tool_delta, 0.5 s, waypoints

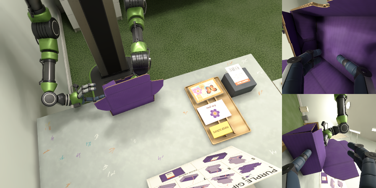R -284 871 485, 96 -17 20, -16 -98 -6, 94, tips 0 -55 145, 12 56 147, -12 56 147. L -141 937 490, -58 72 -39, 69 69 24, 39, tips 0 29 145, 12 -27 146, -12 -27 147. Base. Camera 974, -7 88 47, 100 8 0

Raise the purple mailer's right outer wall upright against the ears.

R499493498494500501487t500508500i500492500m500492500 L503508506500500500530t500531500i500500500m500499500 B500500500
